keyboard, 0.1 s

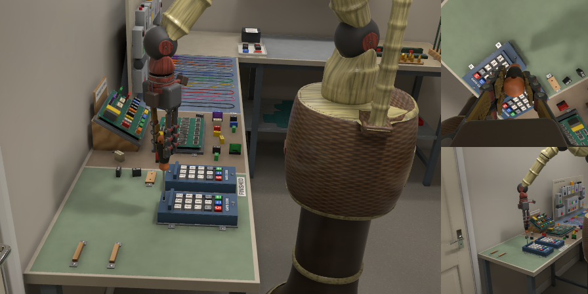R -124 582 1163, 2 100 1, -83 1 56, 31. Base. Camera 797, 2 44 90, 100 -5 0

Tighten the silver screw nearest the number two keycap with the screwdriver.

> w1 e9 x9
